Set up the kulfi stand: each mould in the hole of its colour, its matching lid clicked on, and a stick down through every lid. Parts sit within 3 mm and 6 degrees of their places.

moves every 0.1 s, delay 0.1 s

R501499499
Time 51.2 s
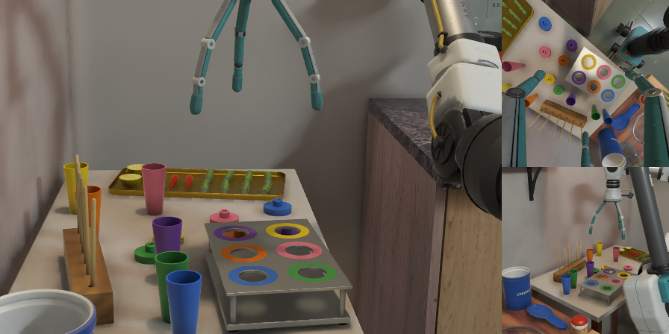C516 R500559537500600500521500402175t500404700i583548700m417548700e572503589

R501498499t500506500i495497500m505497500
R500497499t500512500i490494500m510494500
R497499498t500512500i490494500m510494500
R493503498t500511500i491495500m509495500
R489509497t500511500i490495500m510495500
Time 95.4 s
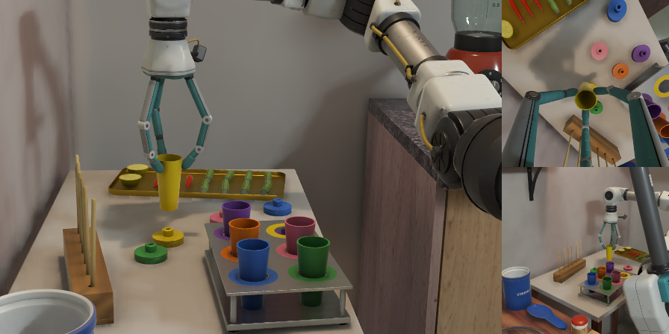C516 R470594574499600500545501411036t500477698i521512699m479513699e553530605

R556487466
R556487466
R556487466
R556488466
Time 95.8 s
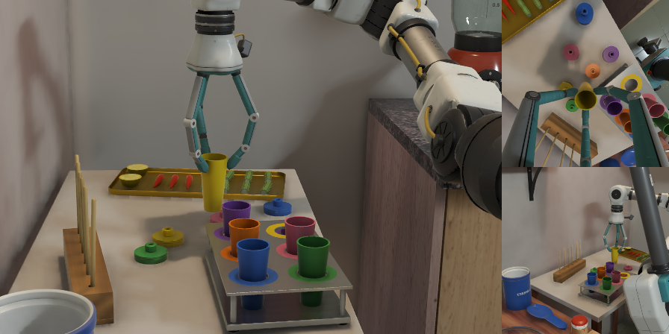C516 R489590562499600500545501411036t500477698i521512699m479513699e562534609

R556489466e525493501
R554492467e526490499
R549496470
R538502477
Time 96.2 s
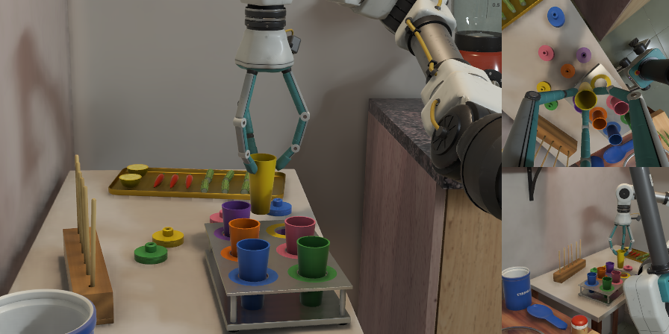C516 R507587550499600501545501411036t500477698i521512699m479513699e571532610

R525507485
R513508492t500512497i482492495m518489494
R506505496t500509498i485494496m515491495
hold
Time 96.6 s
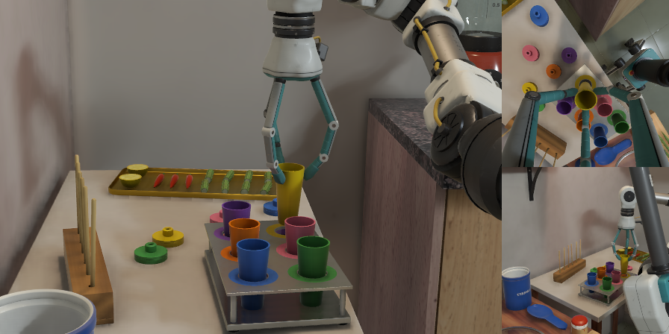C516 R516589545500600500545500411036t500477698i521512699m479513699e575532610

hold
Ri486493496
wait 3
R500503500
R500508500
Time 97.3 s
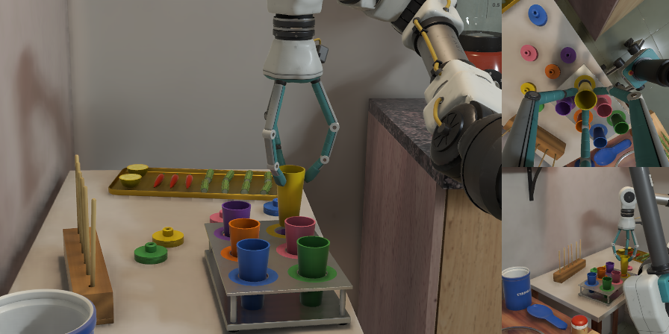C516 R516590545500600500545500411036t500476699i521512699m478513699e575532610

R500518500
R500525500
R501527499
R501524499
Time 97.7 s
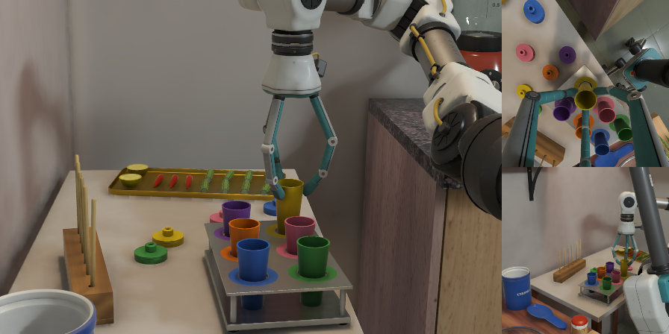C516 R515596546500600500545500411036t500476699i521512699m478513699e574535612

R501517498
R501511499t500507498i489495497m512494496
R501506499t500502499i496498499m504498499
R501503499t500499500i501500500m499500500
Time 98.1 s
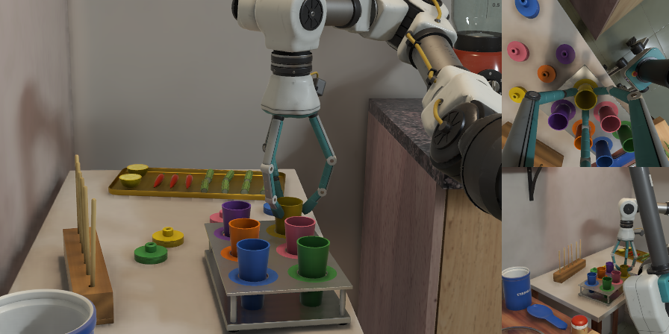C516 R515603546500600500545500411037t500476699i521512699m478513699e573539613

R501501499t500499500i501501500m499500500
Rt500498500i502501500m499501500
Rt500498500i502501500m498501500
Rt500494500i505503500m495503500
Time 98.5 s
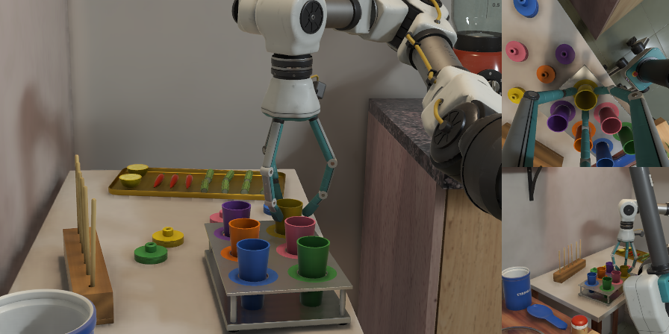C516 R515604546500600500545500411041t500474699i523513699m476514699e573540613

Rt500493500i506503500m494503500
Rt500494501
hold
R501496499i501501500
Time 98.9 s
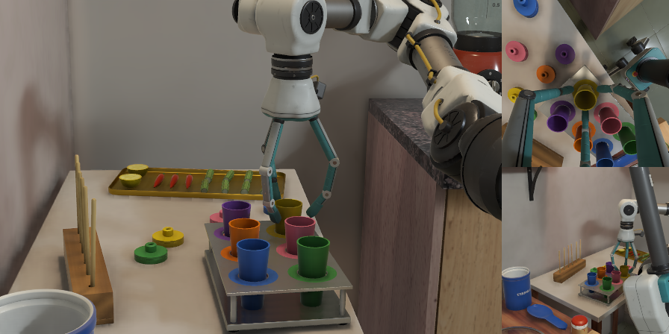C516 R515604546500600500545500411055t500466699i529516699m471517699e573540613

R501490499
R501482502500501500500t500506500i495498500m505497500
R501473508t500511500i490495500m510495500
R501474521500503500500t500512500i490494500m510494500
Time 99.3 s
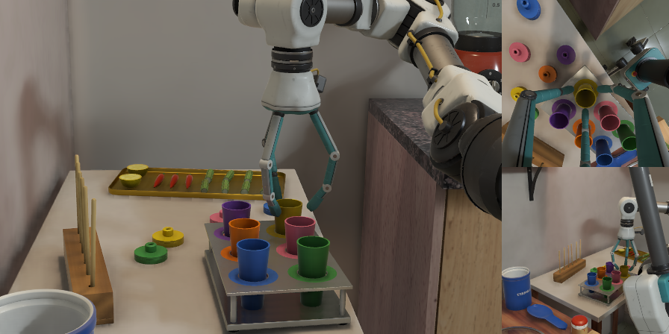C516 R515600546500600500545500411050t500469700i527516699m473516699e573539613

R501486536500505500500t500503499i498498499m503498499
R502504548500507500500t500508498i491495498m509495498
R502521553500507500500t500502500i497499500m502499500
R503532548501507500500t500506499i493496499m507496499
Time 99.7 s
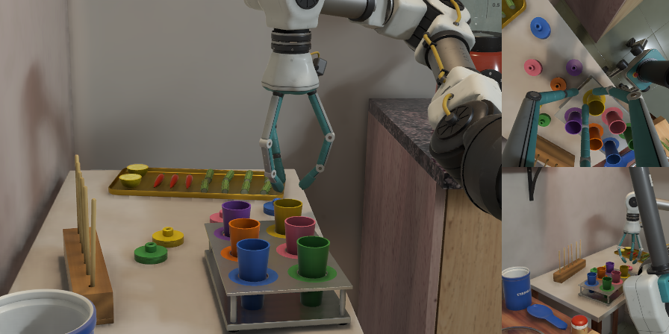C516 R516597559500600499540499408027t500480698i518510698m483510698e582540614

R502540536501505500500t500498501i502501501m498501501
R502538522
R501530510t500498501
R502519503
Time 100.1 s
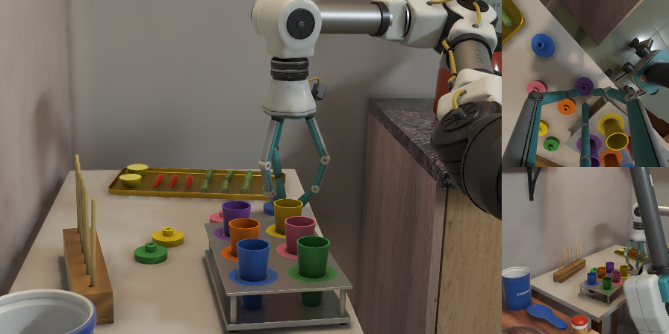C516 R516610571501600499535499406027t500480699i517510699m483510699e594542613

hold
hold
hold
hold
hold
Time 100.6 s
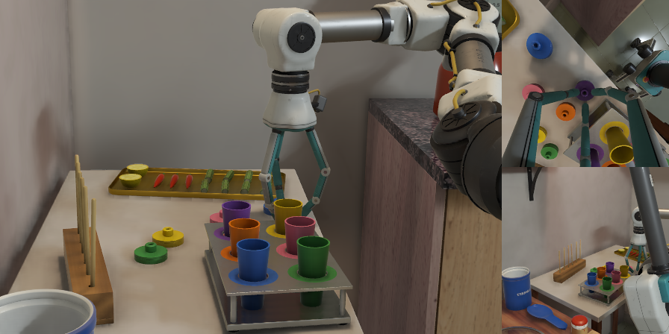C516 R516614572500600500535500406028t500480699i518510699m482510699e596542613

hold
R500499499
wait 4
R500502500
R500506500
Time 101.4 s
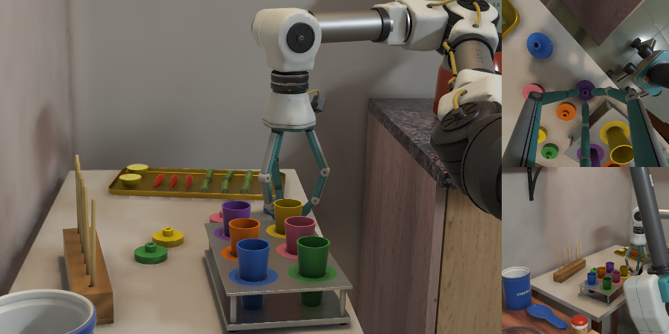C516 R516614571500600500535500406028t500480699i518510699m482510699e595542613

R501511500
R501513499t500502500i499499500m502499500
R501511499t500505500i497498500m504498500
R501508499
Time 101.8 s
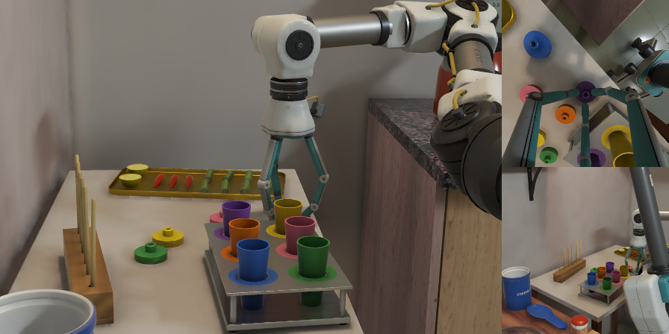C516 R516617572500600500535500406028t500480699i518510699m483510699e595542613

Rt500505500i497498500m503498500
Rt500505500i497498500m503498500
Rt500505500i497498500m503498500
Rt500505500i497498500m503498500
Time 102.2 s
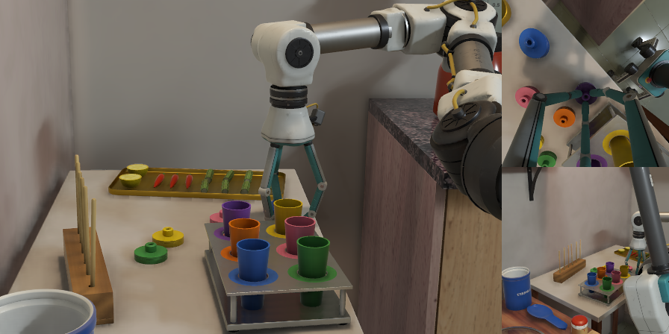C516 R516620572500600500535500406017t500487699i514508699m487508699e595543613

Rt500499500i501501500m504498500
Rt500503498i495497498m504498498
R501496499t500508497i490494496m509495496e499504502
R501491499t500510497i487493496m510494496
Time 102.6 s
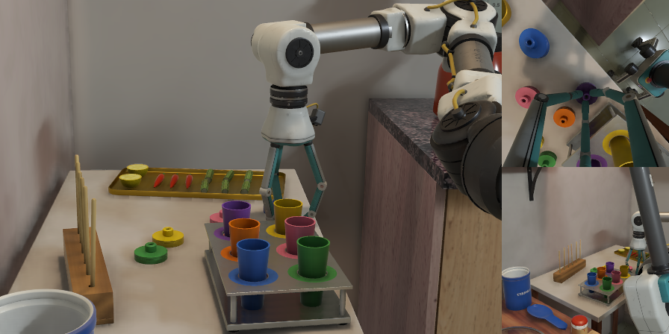C516 R516620572500600500535500406015t500488699i514508699m489506699e595543613

R500481497t500507498i490494497m507496497
R497470494m508496497
R493460487500499500500i490493496
R487453479500498500500i489493496
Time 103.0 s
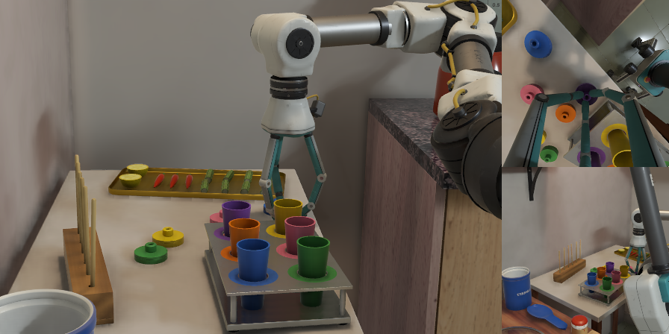C516 R516614571500600500535500406012t500490699i513508699m490506699e594543614

R483454472500497500500t500507498m508495497e452509505
R481462468500496500500i488493495m509495496
R481469467500496500500t500509497i486492495m511494496
R481475469500497500500e451501496
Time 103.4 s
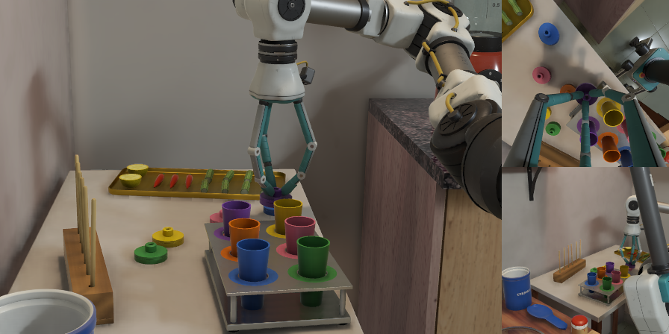C516 R510600563500600500538500407012t500490699i513507699m490506699e580545615

R482479470500497500500e470476489
R483481471500497500500e487452481
R483484469500496501500e491446476
R481490467499496501500e486453475
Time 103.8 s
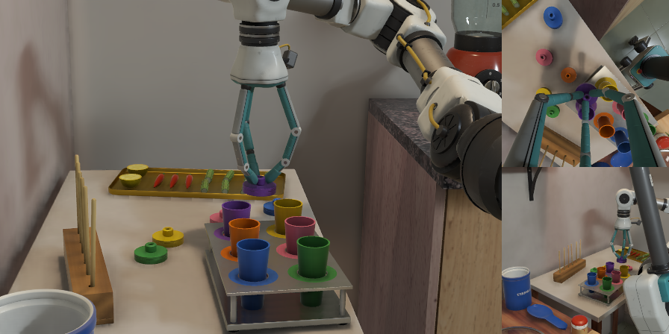C516 R503592554501600500541500409012t500490699i513507699m490506699e567538612

R481497469499496501500e482467479
R486504478e484485487
R493508487e489498496
hold
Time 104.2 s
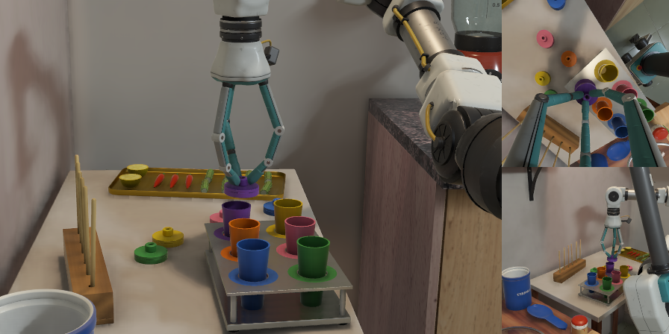C516 R497591543501600501545500411012t500490699i513507699m490506699e562523603

R501502498i486491494m512494496
hold
hold
hold
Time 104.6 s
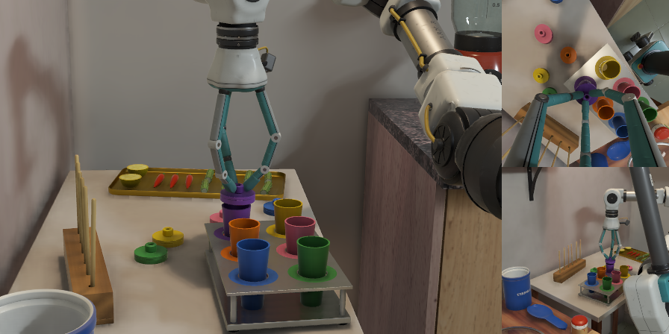C516 R496593542500600500545500411012t500490699i513507699m490506699e561523604

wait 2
R500501500
R499504500
R499507500
R500509499
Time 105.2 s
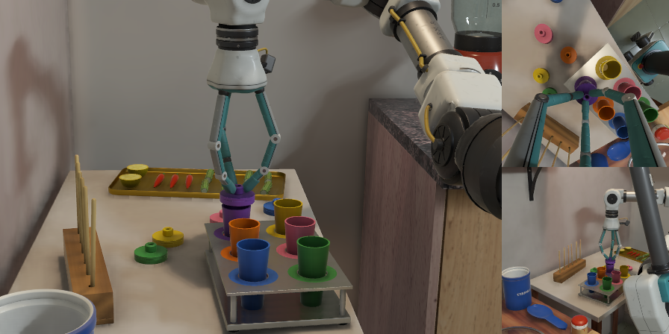C516 R495593542500600500545500411012t500490699i513507699m490506699e561523604

R501512499
R501515499
R502517499
R502519499
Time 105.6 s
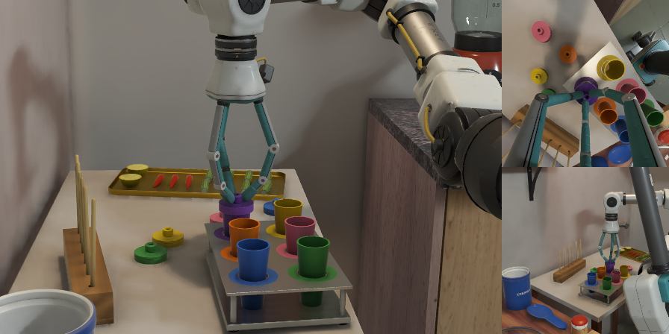C516 R495597542500600500545500411011t500490699i513507698m490506699e560525604

R502518499t500510497i487493496m511493496
hold
hold
R501508500
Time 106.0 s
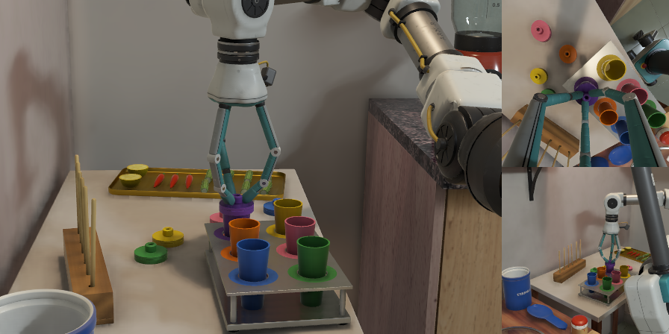C516 R495598542499600500545501411011t500489698i513506697m490505698e560525604

R500499500
R501490500
R501483500
R502484500
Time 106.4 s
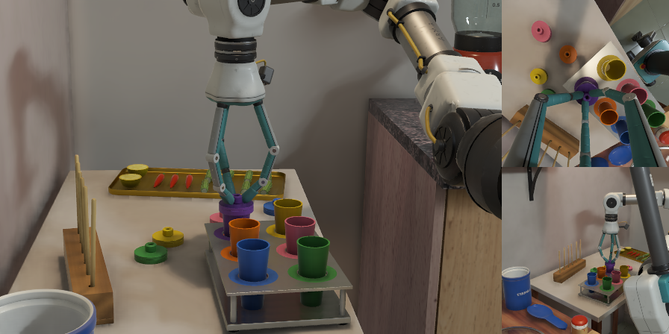C516 R495597542500600500545500411012t500490699i513507698m490505698e560524604

hold
hold
hold
Rt500509497i486491495m512493495
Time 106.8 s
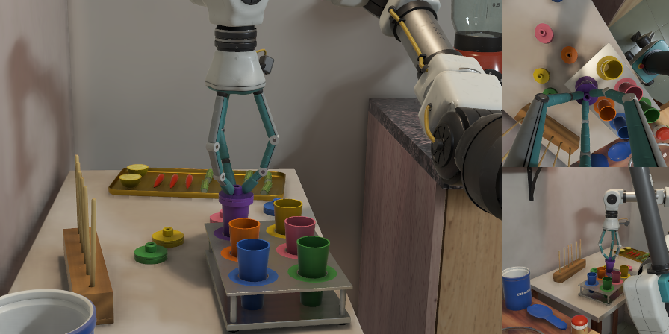C516 R495593543500600500545500411012t500490699i513508699m490506699e561523603

hold
hold
R502503497
R503507497
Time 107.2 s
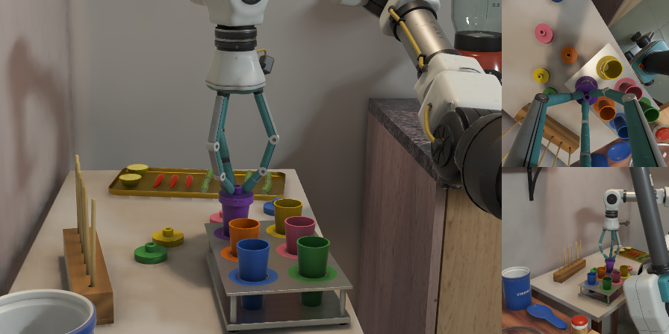C516 R495593543500600500545500411012t500490699i513507699m490506699e561523603

R503509497
R502508498t500507497i490493496m509495496
R501506499t500502499i496498499m503498499
R501504499t500499500i500501500m499500500
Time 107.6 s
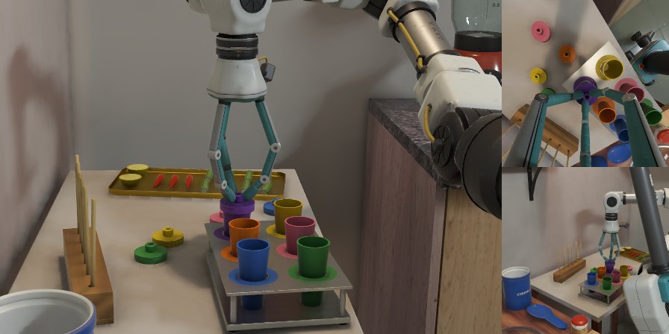C516 R496596542500600500545500411012t500490699i514507699m490506698e560524604

Rt500499500i501501500m499501500
Rt500498500i502501500m498501500
Rt500498500i502501500m498501500
Rt500493500i504502500m495503500
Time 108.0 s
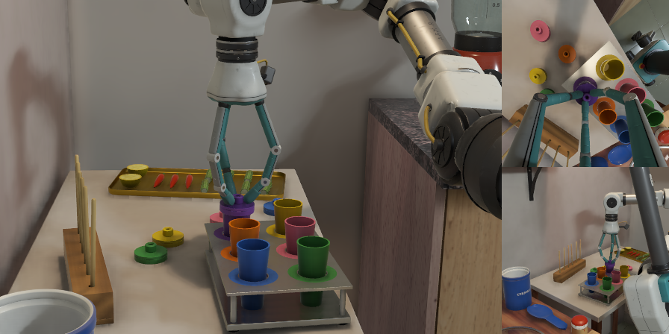C516 R496597542500600500545500411016t500488698i515509699m488506698e560524604

Rt500491501m494504501
Rt500491501i502501500m493505501
Rt500494501m495504501
Rt500496501i501501501m496503501
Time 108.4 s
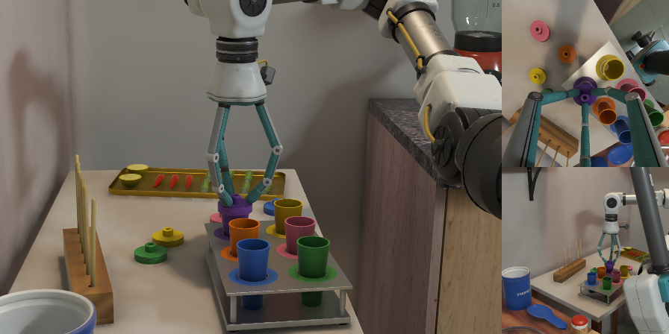C516 R496597542500600500545500411028t500479699i518510699m482510699e560524604

hold
R501494500t500504499i495497499m505497499
R501488501t500509497i490494496m511493496
R501481508500501500500t500512496i486492495m515491495
R502480517500502500500t500498501i504503501m497502501e508510508
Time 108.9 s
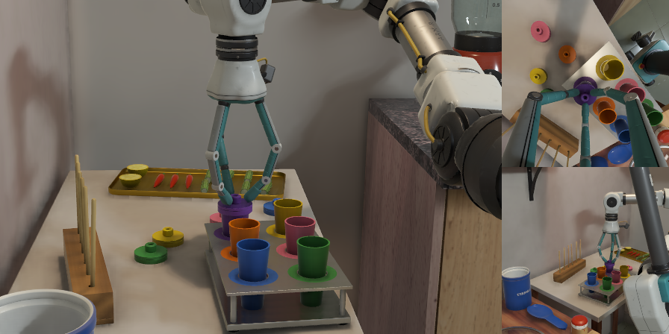C516 R496596542500600500545500411021t500481698i514508698m485508698e560524604

R502493531500504500500e511526517
R502510543500506500500i510506504
R502527550501507500500m497502501
R502536549501507500500
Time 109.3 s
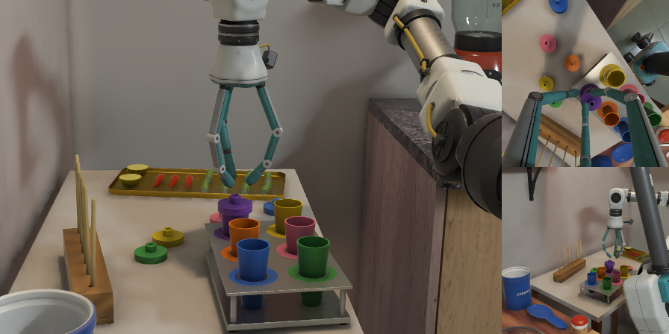C516 R496593551500600499541499409027t500480699i517510699m483510699e565531608

R503542539501505500500
R503542528501504500500
R503535516
R502525508
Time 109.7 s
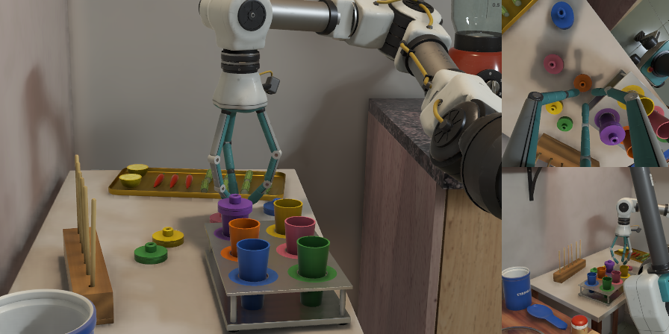C516 R497607566500600499535499406028t500480699i518511700m483510699e572544615

R501513502
hold
hold
hold
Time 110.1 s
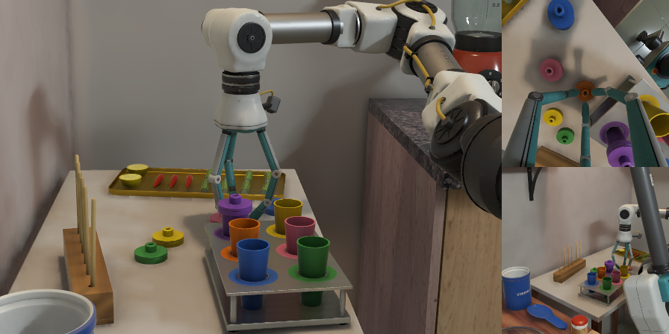C516 R497614568500600500534500406028t500480699i518511700m483510699e573544615

R501502499
R500507499
R500511499
R501513499t500502500i497498499m502499500
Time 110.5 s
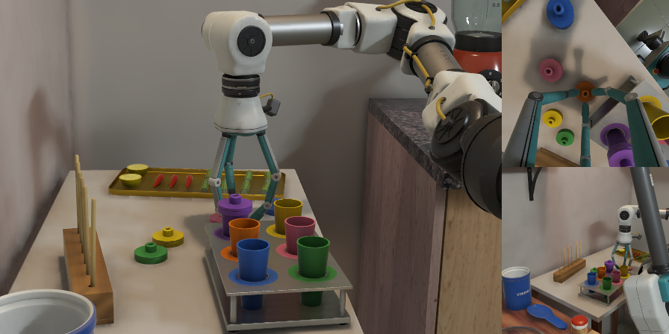C516 R497615568500600500534500406028t500480699i518511700m483510699e573544615

R501511499t500504500i495497499m503498500
R501508499t500504500i495497500m503498500
R501504499t500504500m503498500
Rt500504500i497498500m503498500
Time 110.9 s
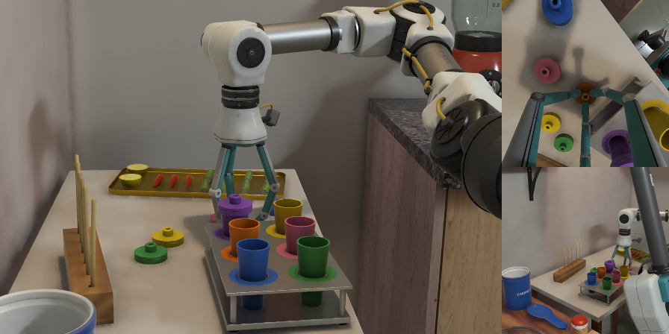C516 R497620568500600500534500406020t500484699i513508699m485508699e573544615

Rt500504500i496497500m503498500
Rt500504500i496497500m503498500
Rt500501499i498499499m502499499
Rt500505498i493496497m507496497
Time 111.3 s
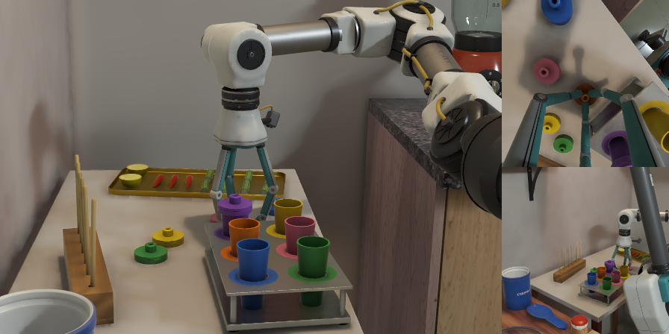C516 R497620568500600500534500406014t500487700i511506700m487507700e573544615

R501496499t500509496i488493494m512493495
R501490499t500511496i486492494m513492495
R501479498t500510497i487493495
R501465497m513492495
